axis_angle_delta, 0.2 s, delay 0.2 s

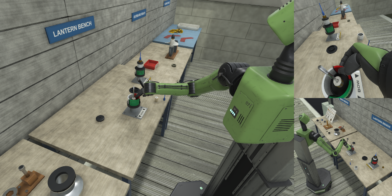R 435 -541 116, 56 -34 -75, -65 -75 -15, 2, tips 14 27 126, 20 43 118, 6 44 115, -10 38 59. Base. Camera 522 384 778, -13 -79 -59, -99 12 5

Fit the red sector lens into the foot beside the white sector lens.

position: 0.0 0.0 0.0; rotation: -0.84 0.24 -0.49 0.1; gripper: 0.2; thumb: 0.2 -0.1 0.0; index: 0.0 0.0 0.0; middle: 0.0 -0.1 0.0; ring: 0.0 0.0 0.0
base: 0.0 0.0 0.0
